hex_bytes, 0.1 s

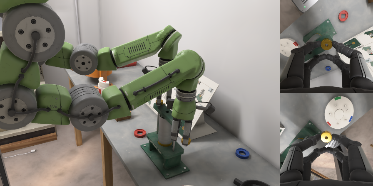R 145 525 701, 0 100 0, -28 0 -96, 23, tips 19 -19 146, 18 20 146, -18 6 141, -18 -6 142. L 106 511 918, -1 100 -1, 14 1 99, 23, tips 19 20 146, 18 -20 146, -18 -6 141, -18 6 141. Base. Camera 756, 1 46 89, 100 -2 0

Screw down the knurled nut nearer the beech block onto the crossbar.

800800800800800800EF38008008008008008008008008008008008008087D28017FF7FFACEEEB800800800800800800800800800800800800800800800
